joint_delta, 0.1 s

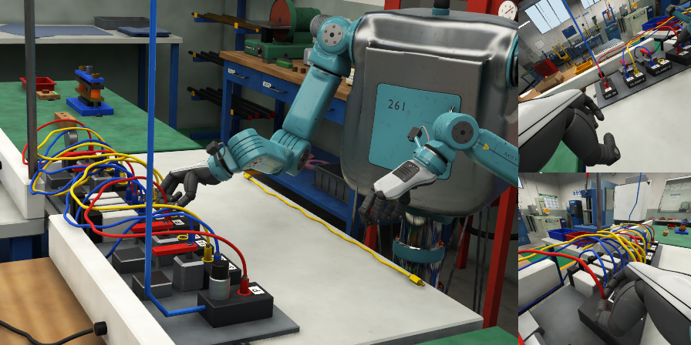R joints 19 14 -13 98 -33 -93 122, 523 -376 85, 63 -15 -77, -23 -97 0, 0, tips 18 35 107, 19 54 109, 6 44 74. L joints 38 31 -39 116 40 -79 39, 464 93 152, -8 -24 -97, -95 32 0, 16, tips 17 -25 106, 17 -69 107, 6 -43 74. Torso joints 384. Base. Camera 1728 653 633, -80 -53 -28, -56 82 6

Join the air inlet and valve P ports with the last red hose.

R497499499500498501502500t502517490i503484488m500500497 L500500500500500500500499t500500500i500500500m500500500 B500500500
